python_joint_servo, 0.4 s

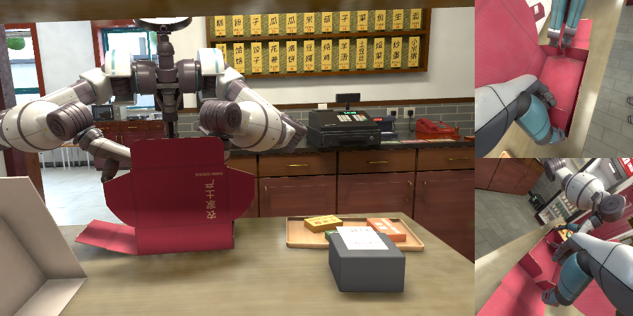R joints 79 48 -62 101 91 -56 -55, 719 -112 120, 30 9 -95, -3 100 9, 72, tips 21 11 153, 30 104 154, 6 104 154. L joints 76 28 -53 88 62 -97 -2, 716 109 74, -36 33 -87, -55 68 49, 58, tips 21 -18 153, 30 -96 155, 6 -97 154. Torso joints 497. Base. Camera 1620 1 386, -96 18 -19, 19 98 -4
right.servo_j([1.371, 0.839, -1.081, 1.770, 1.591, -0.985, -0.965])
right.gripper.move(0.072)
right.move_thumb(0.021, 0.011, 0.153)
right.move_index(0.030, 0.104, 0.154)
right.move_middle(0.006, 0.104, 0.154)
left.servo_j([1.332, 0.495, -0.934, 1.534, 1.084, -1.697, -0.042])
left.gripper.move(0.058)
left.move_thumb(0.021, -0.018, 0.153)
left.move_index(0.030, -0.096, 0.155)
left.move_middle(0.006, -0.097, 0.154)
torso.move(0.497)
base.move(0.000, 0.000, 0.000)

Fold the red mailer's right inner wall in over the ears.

right.servo_j([1.313, 0.891, -1.035, 1.779, 1.652, -0.916, -0.856])
right.move_thumb(0.021, 0.012, 0.153)
left.servo_j([1.328, 0.496, -0.933, 1.535, 1.082, -1.691, -0.041])
left.gripper.move(0.043)
left.move_thumb(0.022, -0.025, 0.153)
left.move_middle(0.006, -0.096, 0.154)
